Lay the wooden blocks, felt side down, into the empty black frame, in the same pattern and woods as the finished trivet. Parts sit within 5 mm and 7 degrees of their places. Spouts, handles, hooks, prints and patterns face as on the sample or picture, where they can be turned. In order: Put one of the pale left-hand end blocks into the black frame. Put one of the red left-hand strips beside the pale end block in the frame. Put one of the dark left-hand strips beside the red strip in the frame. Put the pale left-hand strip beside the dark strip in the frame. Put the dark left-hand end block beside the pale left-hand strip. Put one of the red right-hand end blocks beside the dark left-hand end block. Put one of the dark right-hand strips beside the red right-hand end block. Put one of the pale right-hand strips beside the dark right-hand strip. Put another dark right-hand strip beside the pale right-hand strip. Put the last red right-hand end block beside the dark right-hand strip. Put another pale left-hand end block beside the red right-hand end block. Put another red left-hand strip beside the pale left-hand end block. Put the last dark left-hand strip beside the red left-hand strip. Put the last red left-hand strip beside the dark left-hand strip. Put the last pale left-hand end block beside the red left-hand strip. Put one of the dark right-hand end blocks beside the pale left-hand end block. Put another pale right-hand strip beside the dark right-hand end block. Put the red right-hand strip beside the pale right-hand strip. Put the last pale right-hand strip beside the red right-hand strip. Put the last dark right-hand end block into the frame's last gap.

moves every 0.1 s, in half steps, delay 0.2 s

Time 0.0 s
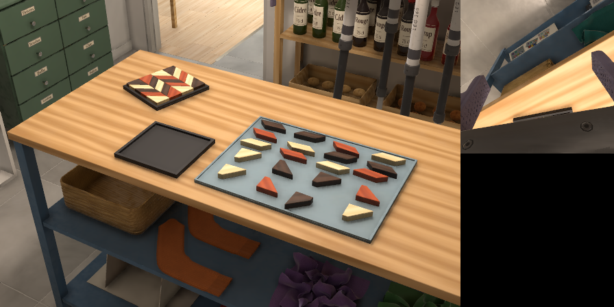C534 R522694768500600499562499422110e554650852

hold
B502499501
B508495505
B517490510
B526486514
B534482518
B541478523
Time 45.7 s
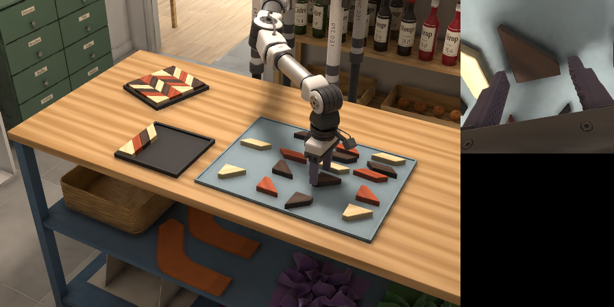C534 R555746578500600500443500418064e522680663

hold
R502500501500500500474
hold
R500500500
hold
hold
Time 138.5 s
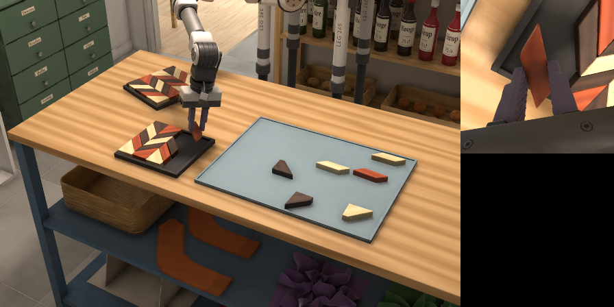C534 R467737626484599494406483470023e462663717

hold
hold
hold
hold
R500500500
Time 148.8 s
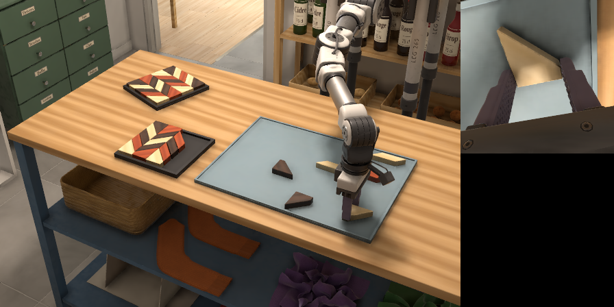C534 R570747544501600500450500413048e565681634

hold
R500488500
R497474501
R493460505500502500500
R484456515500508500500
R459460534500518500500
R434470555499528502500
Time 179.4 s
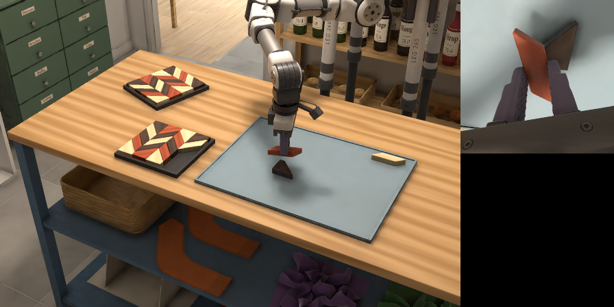C534 R529735597502600507480507402023e519668682

R379498526504476502500
R379500526504476502500
R380500524504474502500
R380504524504474502500
R382510523505476503500
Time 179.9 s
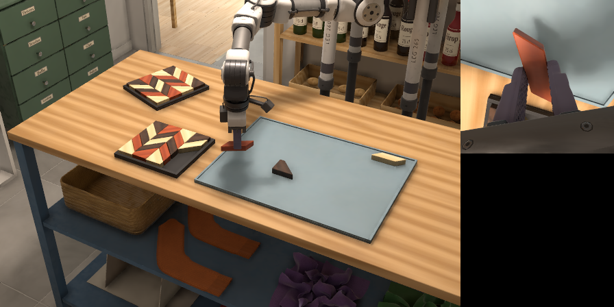C534 R497735605500599511502511401023e518671686

R392516521504478502500
R410518516504482502500
R441518511501488503500
R470514503501494503500
R489506499
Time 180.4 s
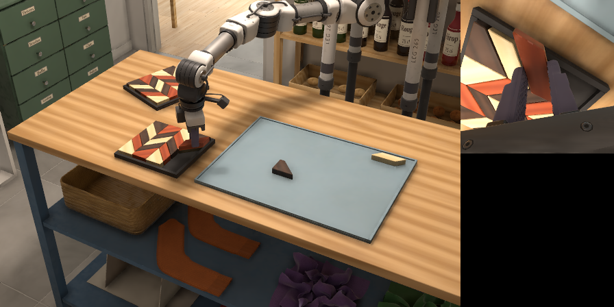C534 R468738612498599514522514404023e521676677

hold
hold
R500500500
R500504500
R500510500
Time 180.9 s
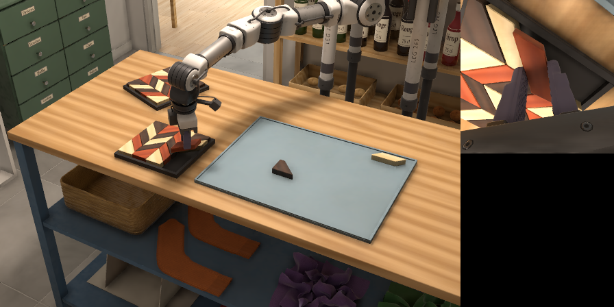C534 R464740612496599515525515404023e522678674

R500512500
R499510502
R498510504
R498510504
R499510502
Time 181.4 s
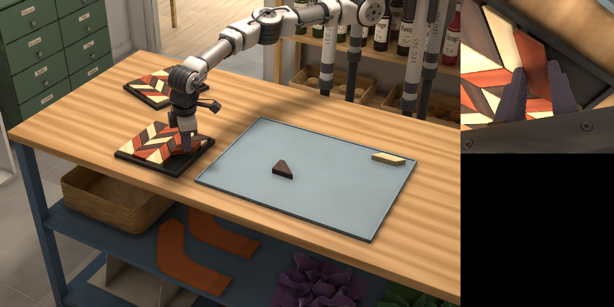C534 R464743613496599515524515404023e522679674

R499510502
R501512503
R501512503
R502510501
R500508500
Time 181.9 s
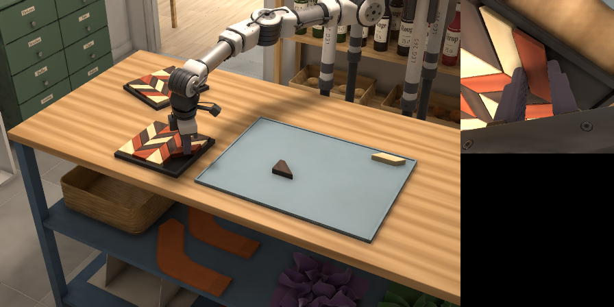C534 R463746613496599515524515404023e522680675

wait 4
R500502500500500500510
R500502500500500500508
hold
hold
hold
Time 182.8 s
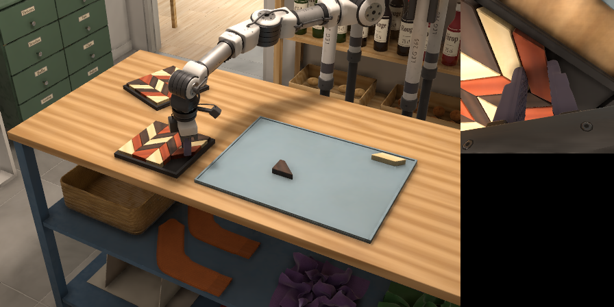C534 R463747613496599514524515404023e522681675

hold
R500496500
R500486500
R504472500
R512460499
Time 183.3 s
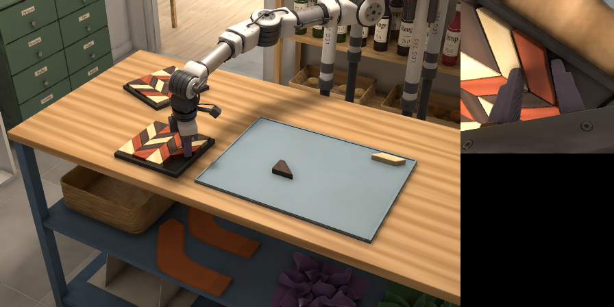C534 R464746613496599515524515404031e522681675

R532460498499504502507
R564468496497512501500
R593480496496516498500
R614490495496518498500
R623498493496520498500
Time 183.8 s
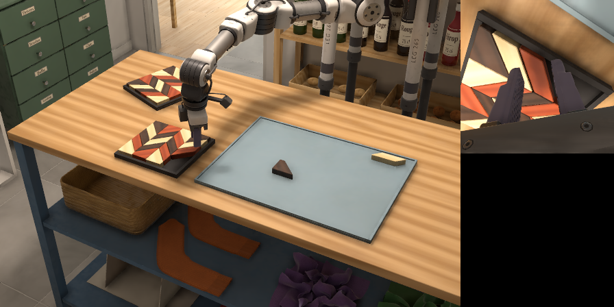C534 R473737612496599513519514403031e519674683

R626500492496520498500
R626500492496520498500
R626500492496520498500
R626500492496520498500
R625500489496522498500
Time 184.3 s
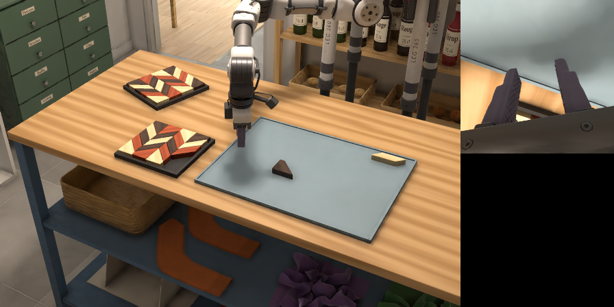C534 R506737610499599511502511401038e516669693

R625502489495522497500
R624502491496520498500
R624500491496520498500
R624498491496520498500
R623500493496520498500
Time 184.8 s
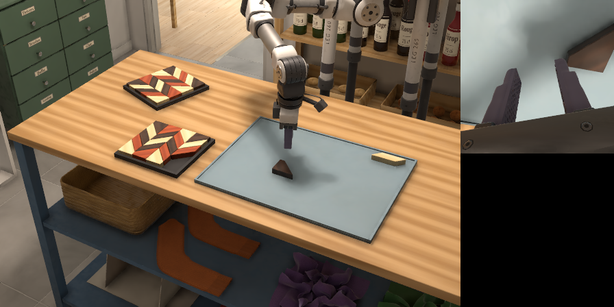C534 R539737607501600507483507402038e517667691

R622500492496520500500
R622500490496520500500
R622500490496520500500
R622502492496520500500
R622506492497520501500
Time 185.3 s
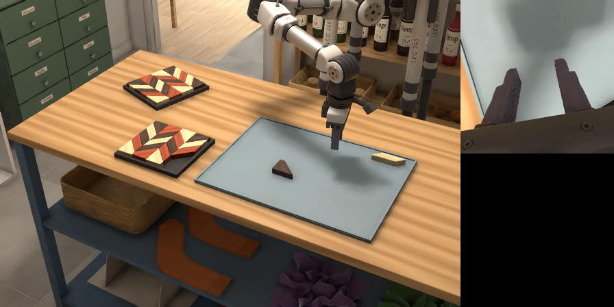C534 R572737604501600503465503406038e522665679

R613512492497520501500
R601518493496516500500e546512438
R575518496498512499500
R543514499498508499500
R519508498
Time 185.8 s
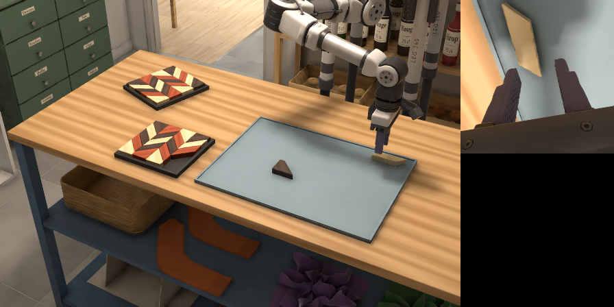C534 R602740601501600500450500413038e533665661

hold
hold
hold
R500512500
R500522500
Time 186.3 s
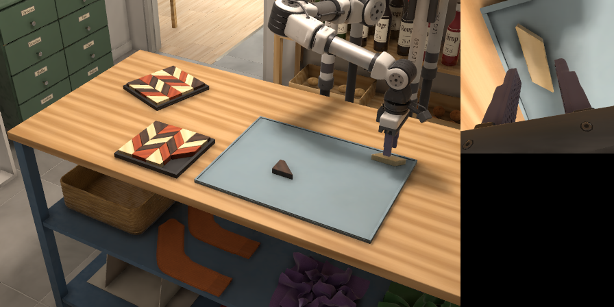C534 R605741601501600499448500415038e536666657

R498524499
R498520499
R500516500
R500510500
R500504500
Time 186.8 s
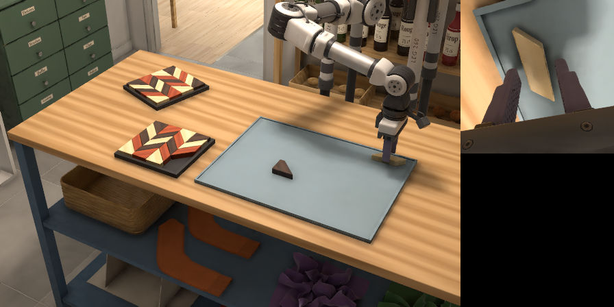C534 R605746601501600499448500415038e536668657

hold
R500500500500500500475
hold
hold
hold
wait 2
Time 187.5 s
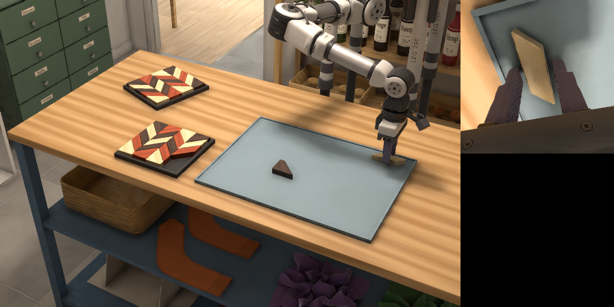C534 R605747601501600499448500415027e536669656

hold
hold
R500486500
R500472500
R494456499500504500500
R481448498499510502500
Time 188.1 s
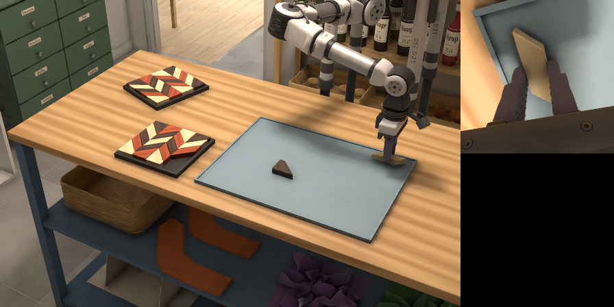C534 R605745601501600499448500415023e536668657

R458450491499526502500
R433464487499540502500
R411480481496554503500
R399494480496562505500
R394500480497564505500
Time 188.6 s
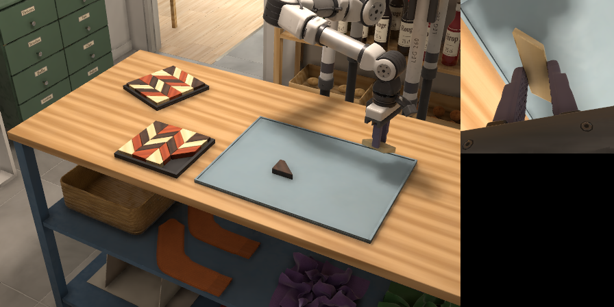C534 R594734599500600498430499429023e533662662

R394502480497564505500
R394500480497564505500
R394500480499564506500
R394500480499564506500
R393500482499564506500
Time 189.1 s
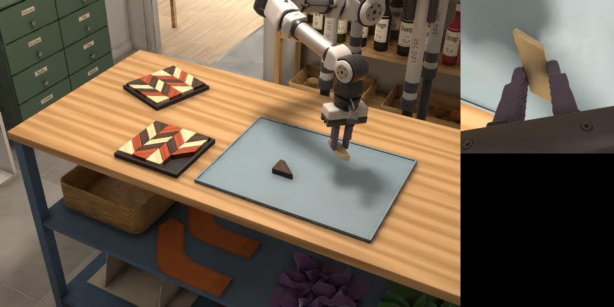C534 R566733594494600498402494480023e526659672

R395500483499564506500
R395500483501564507500
R396500481504564506500
R396500481502564505500
R396500481502564505500
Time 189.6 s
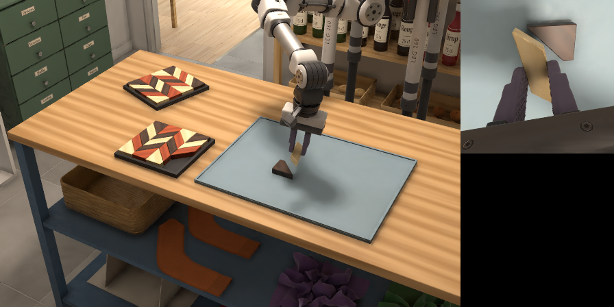C534 R537733590489599504409489539023e525659675

R395500483504564506500
R398504482504564506500
R400510483505562504500
R409514482503556504500
R425518486503546504500
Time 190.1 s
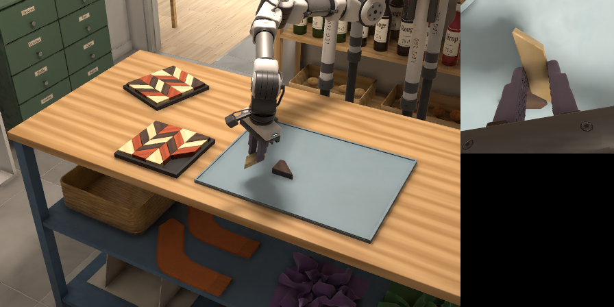C534 R509734586491599514447484583023e528664668

R452516490503530504500
R476514495501514503500
R490506497499504502500
R498502499500502500500
R501500498
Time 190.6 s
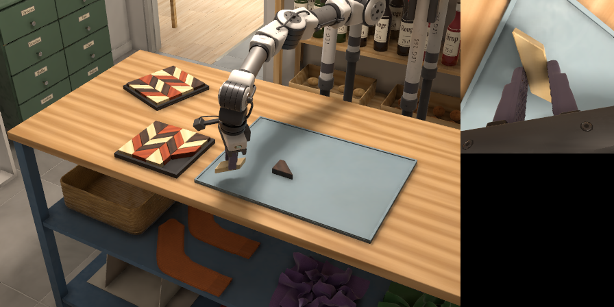C534 R495738584495598518475481595023e536674655

hold
hold
hold
B500496500
B500489500
B500481501
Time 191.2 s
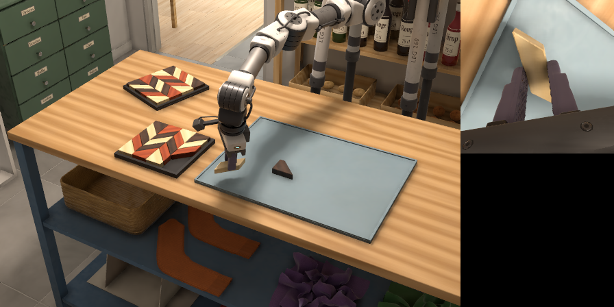C534 R495738584495598518476481595023e537674654

B500474501
B500469501
B500465501
B500462501
B500460501
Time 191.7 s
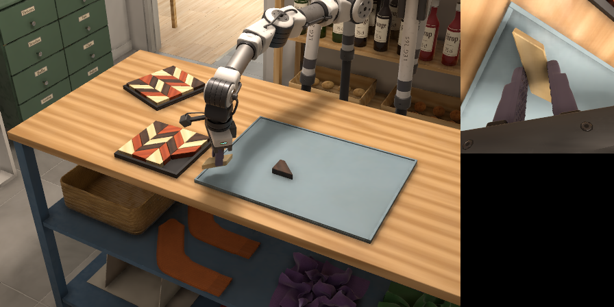C534 R485738589495598518476481595023e528674660

B500461501
B500463501
B500467501
B500472501
B500479501
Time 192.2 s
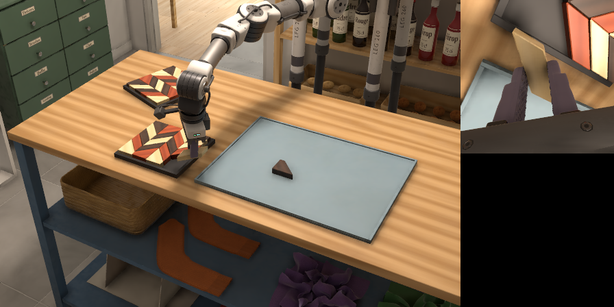C534 R468738599495598518475481595023e511674670

B500486500
B500494500
hold
hold
hold
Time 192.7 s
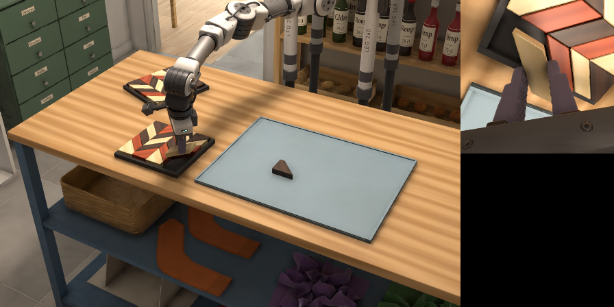C534 R461738603495598518475481595023e502674675

hold
hold
R499504502
R496508503
R496510505
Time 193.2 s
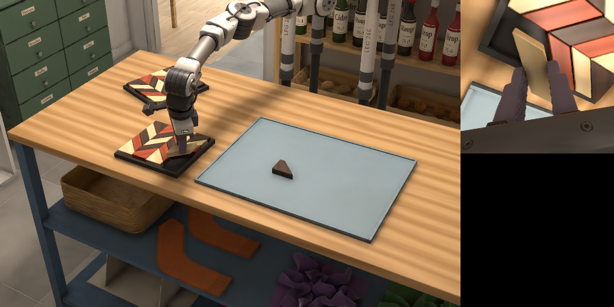C534 R461738603495598518475481595023e502674674

R496508505500502500500
R496508505
R494510504
R495512502
R496510503
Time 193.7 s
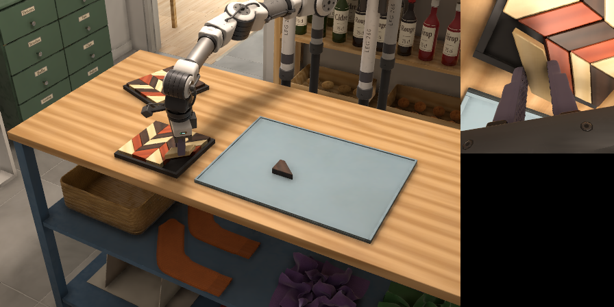C534 R460740604495598518476481595023e502675675

R498510504
R498510504
R498512504
R498512504
R501510503
